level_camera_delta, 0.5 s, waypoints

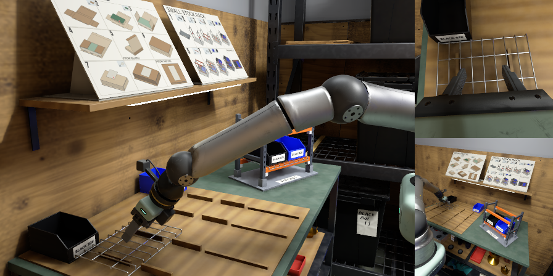R -174 417 820, -54 79 29, 46 0 89, 69. Base. Camera 1319, 0 22 97, 100 0 0

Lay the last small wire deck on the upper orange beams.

R483533508500500500500
